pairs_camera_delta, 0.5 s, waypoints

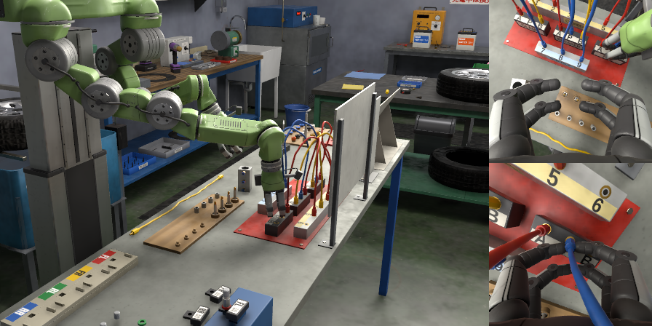R 95 158 1566, 10 94 33, 5 33 -94, 9, tips 18 -12 131, 18 13 131, -18 5 130, -18 -5 130. L -23 -30 1677, 51 83 24, -10 33 -94, 27, tips 18 22 131, 18 -22 131, -18 -21 131, -18 22 130. Base. Camera 720, 1 -94 -34

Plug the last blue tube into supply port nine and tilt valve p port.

R: position x=-3 y=+8 z=+4 rotation rx=+0.0 ry=-0.1 rz=+0.2 grip=-9 thumb thumb_x=+0 thumb_y=+20 thumb_z=-16 index index_x=+0 index_y=-29 index_z=-23 middle middle_x=+0 middle_y=-27 middle_z=-24 ring ring_x=+0 ring_y=+28 ring_z=-24 | L: position x=+0 y=+0 z=-1 grip=+1 thumb thumb_x=+0 thumb_y=+0 thumb_z=+0 index index_x=+0 index_y=+0 index_z=+0 middle middle_x=+0 middle_y=+0 middle_z=+0 ring ring_x=+0 ring_y=+0 ring_z=+0 | base forward=+0 left=+0 turn_left=+0.0
